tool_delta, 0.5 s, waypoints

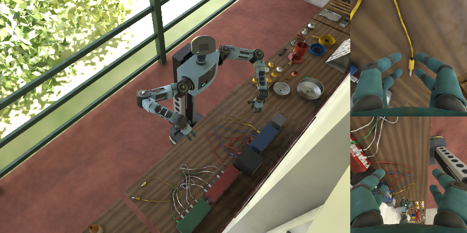R 19 1457 783, 22 96 16, -59 0 81, 89, tips 19 -52 131, 19 52 131, -19 52 131, -19 -52 131. L 582 1730 1130, -4 100 0, -8 0 100, 26, tips 19 21 131, 19 -21 131, -19 -21 131, -19 21 131. Base. Camera 2594, -4 85 53, 100 5 0

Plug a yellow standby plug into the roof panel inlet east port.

R501499500500500500501i500500499m500500500r500500500 L495509549500501504499t500500500i500500500m500500500r500500500 B500500500
